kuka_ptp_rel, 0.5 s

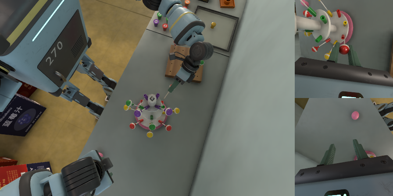R joints 109 67 -99 115 90 -85 -8, 410 -344 1007, -1 0 -100, -82 57 1, 50. L joints 85 22 -79 62 108 -78 23, 529 64 930, -26 -53 -80, 12 81 -57, 25. Torso joints 491. Base. Camera 532 -232 1609, -13 29 -95, 93 37 -1

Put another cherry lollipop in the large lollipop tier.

R: PTP_REL {A1 -0.06, A2 0.02, A3 -0.02, A4 -0.04, A5 0.00, A6 0.05, A7 -0.07}
L: PTP_REL {A1 -0.10, A2 -2.14, A3 0.06, A4 -3.48, A5 0.53, A6 -1.31, A7 -1.61}
L: GRIP(20.1)
